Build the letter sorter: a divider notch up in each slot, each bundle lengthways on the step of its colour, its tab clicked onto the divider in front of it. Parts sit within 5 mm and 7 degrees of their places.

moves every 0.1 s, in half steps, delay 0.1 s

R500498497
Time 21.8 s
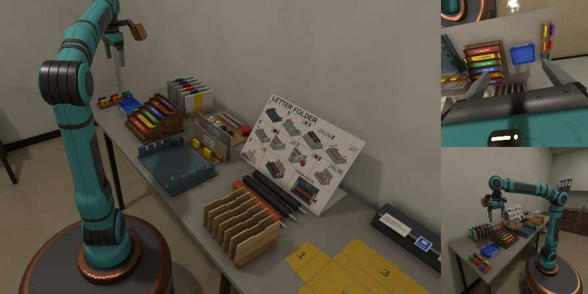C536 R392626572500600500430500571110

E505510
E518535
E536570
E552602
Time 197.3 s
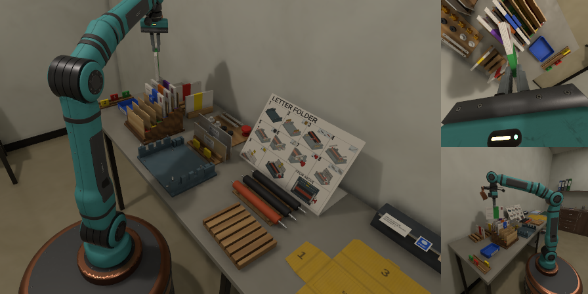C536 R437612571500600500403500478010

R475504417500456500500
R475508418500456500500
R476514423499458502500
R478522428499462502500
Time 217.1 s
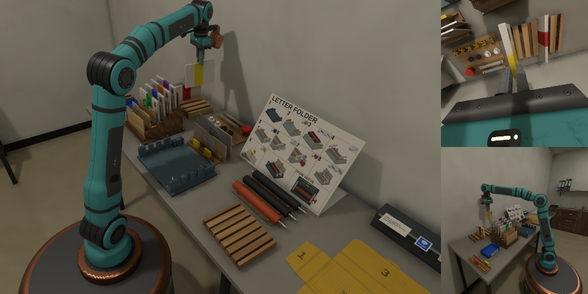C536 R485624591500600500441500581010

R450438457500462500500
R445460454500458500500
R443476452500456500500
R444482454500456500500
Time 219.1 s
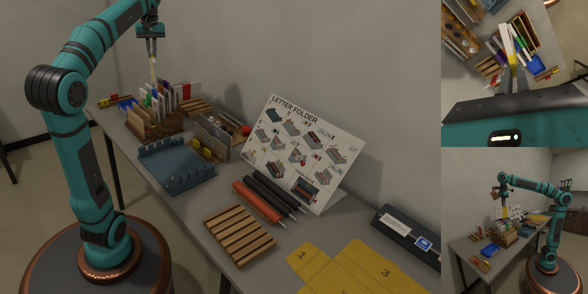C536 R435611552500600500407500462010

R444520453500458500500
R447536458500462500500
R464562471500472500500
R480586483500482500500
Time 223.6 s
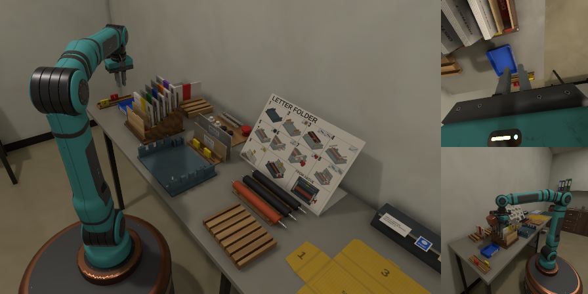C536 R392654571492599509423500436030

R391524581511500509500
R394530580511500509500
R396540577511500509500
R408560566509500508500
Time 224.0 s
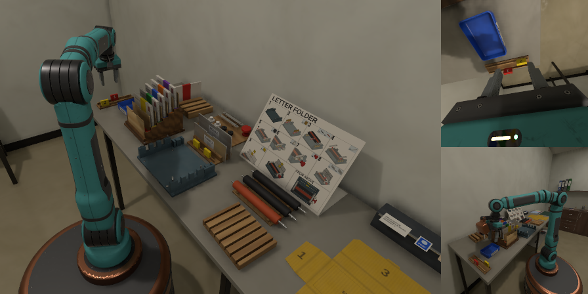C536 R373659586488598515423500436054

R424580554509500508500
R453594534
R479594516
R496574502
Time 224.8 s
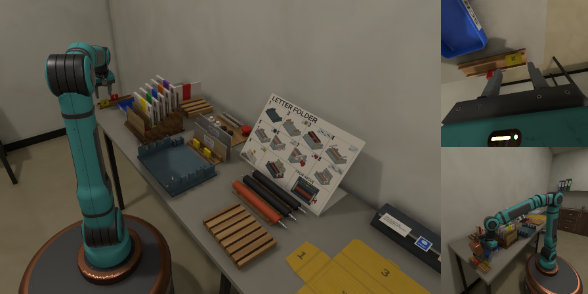C536 R362682593485597519423500436054

hold
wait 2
R500514497
R500530497
R500544497
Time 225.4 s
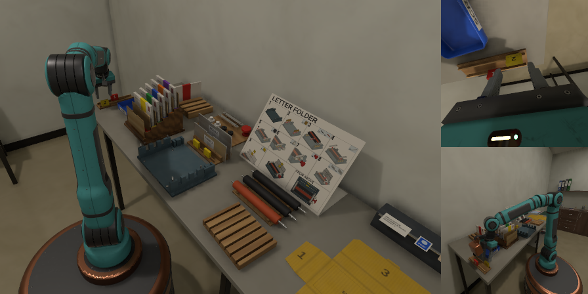C536 R362683593485597519423500436054

R500542497
R500526497
hold
hold
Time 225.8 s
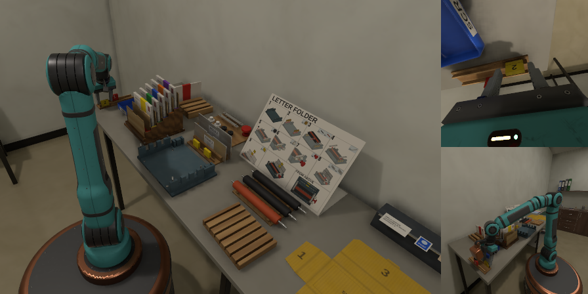C536 R362690593485597519423500436054

hold
R500498497500502500460
R500498497500502500460
R500498497500500500460
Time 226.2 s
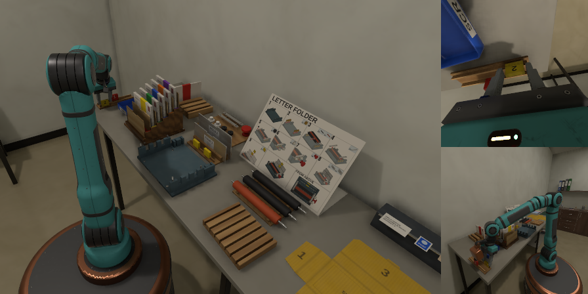C536 R362690593485597519423500436039

R501498498500500500490
R501498498500500500490
R501498498500500500490
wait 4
R500482497
R500462497
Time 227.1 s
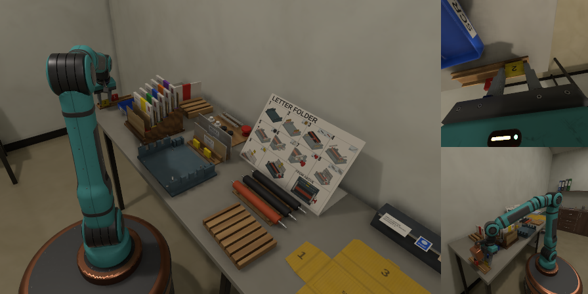C536 R362690593485597519423500436039

R500426497
R500400497
R500376497
R502372494500504500500
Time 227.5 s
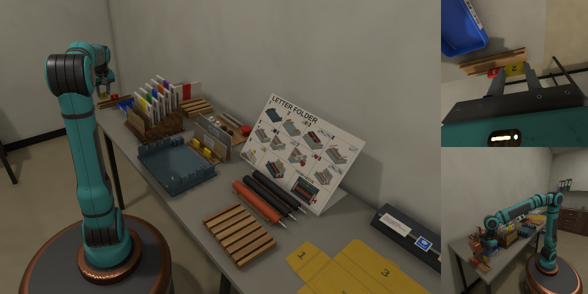C536 R362674593485597519423500436039

R518382481500514500500
R535402467500528500500
R551426454500538500500
R556448449500544500500
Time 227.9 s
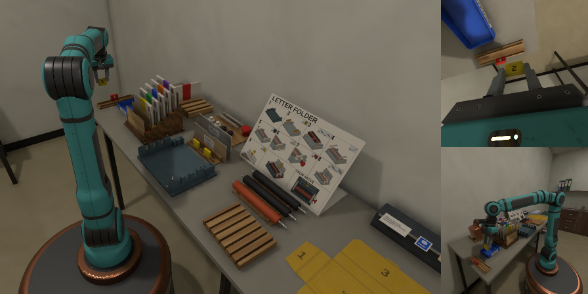C536 R368656589487597521415500447039

R556464448500546500500
R558472447500546500500
R559476445500546500500
R562478444501546498500
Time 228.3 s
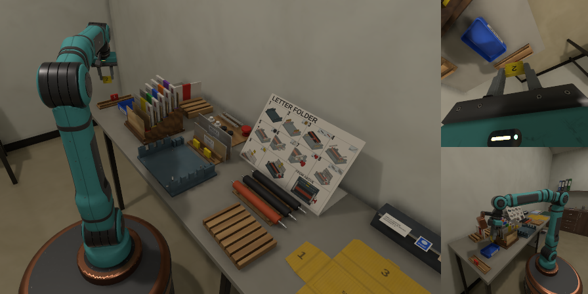C536 R378651580493597523404499473039

R561480444501546498500
R560482443500546498500
R560482443500546500500
R561482441500544500500
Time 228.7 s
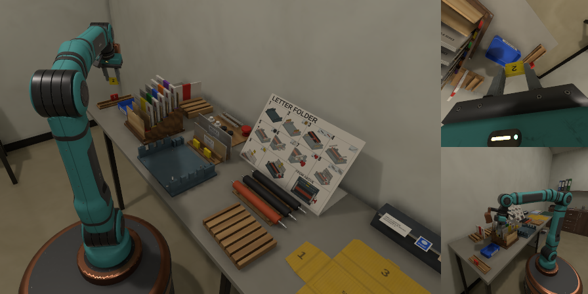C536 R389648570500597525400500502039

R561484441500544500500
R561482442500546498500
R560484442500546498500
R561484443500546498500
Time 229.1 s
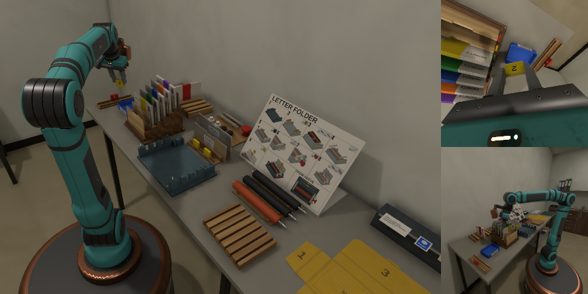C536 R400645560507597524404500529039

R561486441499546498500
R562486439499546498500
R562488440499546498500
R561492441500544500500
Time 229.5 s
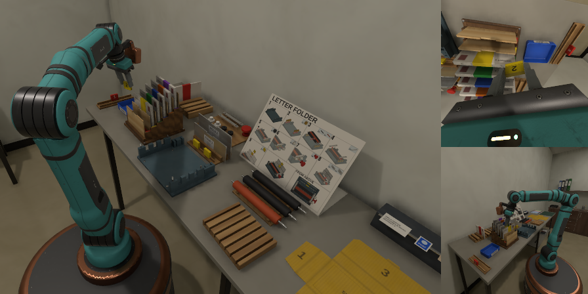C536 R411643550513597521417500555039

R557500445500542500500
R551512451499538498500
R533536465499530498500
R519556482499520499500
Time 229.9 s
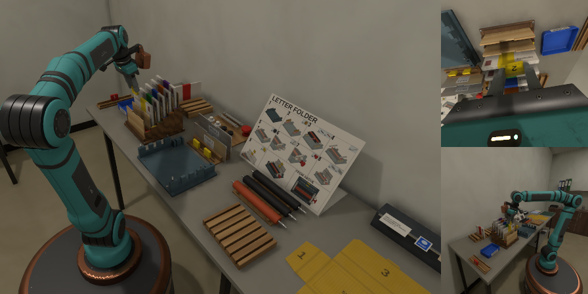C536 R420645542518597517432500573039

R510568495500512500500
R507566501
R506554502
R503540503
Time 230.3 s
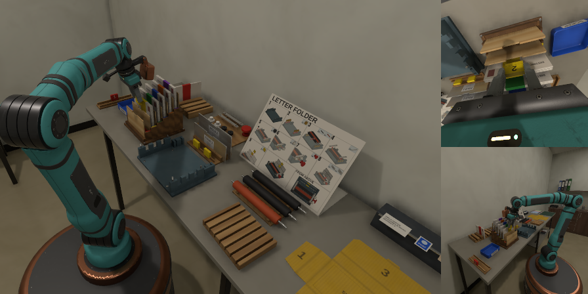C536 R422657541519597516436500577039

R502520501
hold
hold
hold
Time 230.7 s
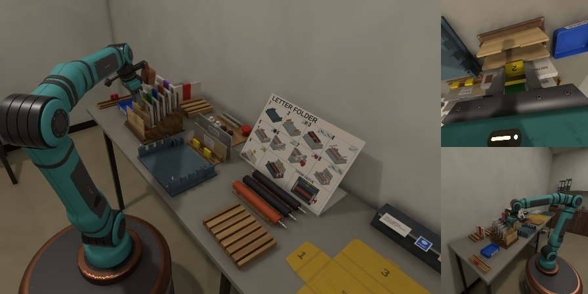C536 R422660542519597516436500577039

R500500497
R500504497
R501508498
R501510498
R500512497
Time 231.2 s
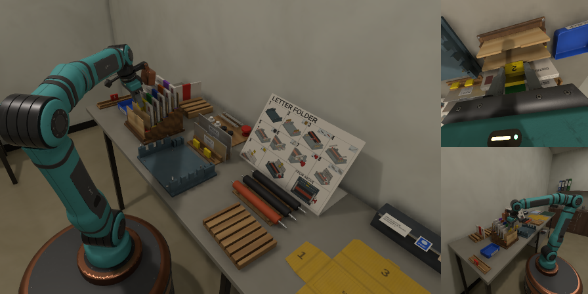C536 R422662542519597516436500577039

R498512499
R498512499
R498512499
R500512497
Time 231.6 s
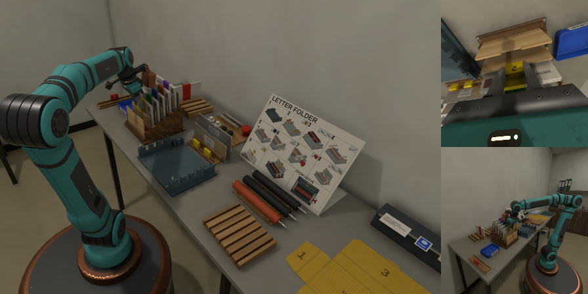C536 R422664542519597516436500577039

R500512497
R498512499
R498516499
R498498499500500500500
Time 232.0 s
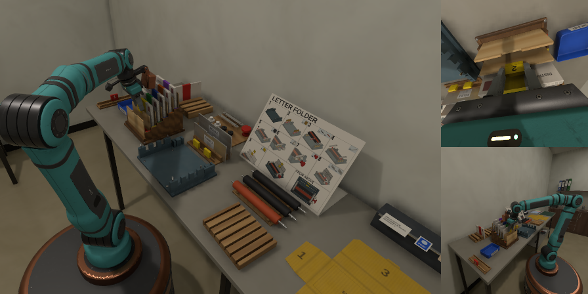C536 R422665542519597516436500577039

hold
hold
hold
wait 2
R500498497500500500510
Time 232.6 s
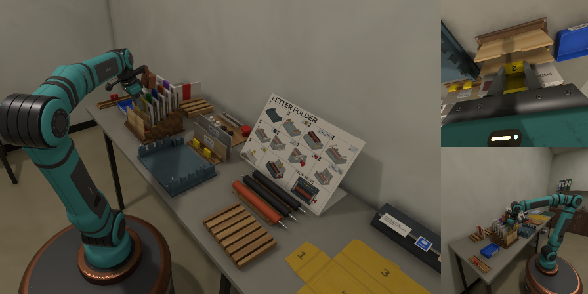C536 R422665542519597516436500577039

R500498497500500500509
hold
R497486497
R495468496
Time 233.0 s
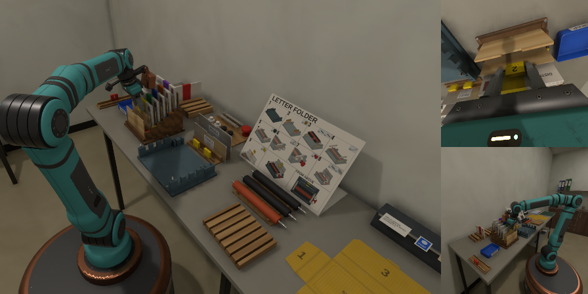C536 R422665542519597516436500577048

R492438494
R491408492
R502392507499500502500
R517394530497500503500
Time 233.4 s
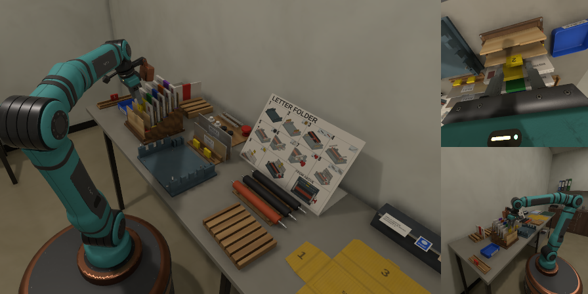C536 R421651541519597516436500577048

R540418562496502505500
R553442586495502506500
R564466602494504508500
R567482607494504508500
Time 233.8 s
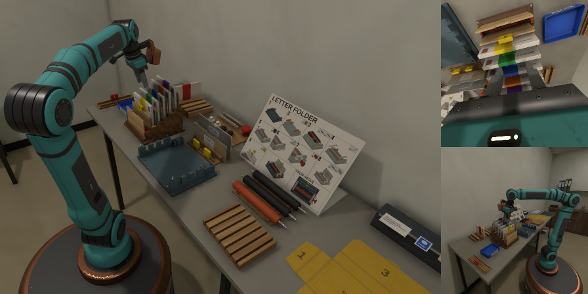C536 R430639554515598513437499578048

R569492608492504506500
R570494607494502508479
R570496609494502508500
R570496606494504508500
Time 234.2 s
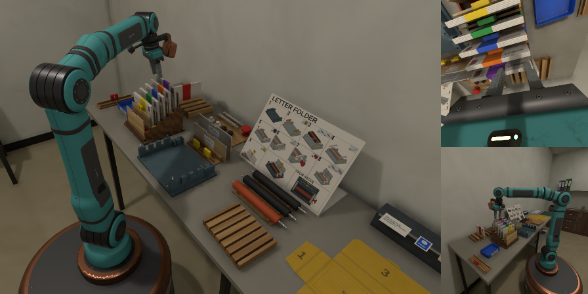C536 R442638574510599508438500579027

R569496607494504508500
R569494607494504508500
R569498608494502508500
R568502606495502506500
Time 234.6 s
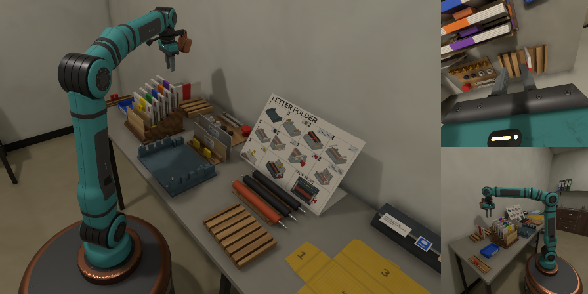C536 R454637594505600504440500580027

R568514603495504506500
R565526600497504508500
R553554581497502508500
R536580556
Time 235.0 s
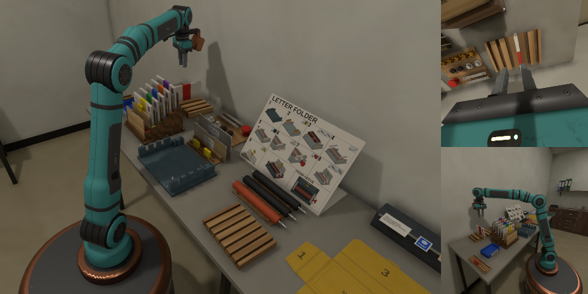C536 R466642612501600500442500581027

R519596526499500502500
R507594507
R503578500
R500554497
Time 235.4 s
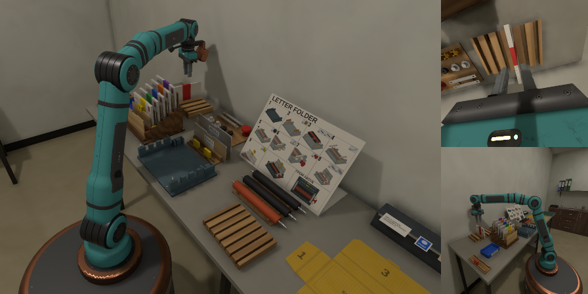C536 R468659615500600500442500581027

R500528497
R500510497
hold
hold
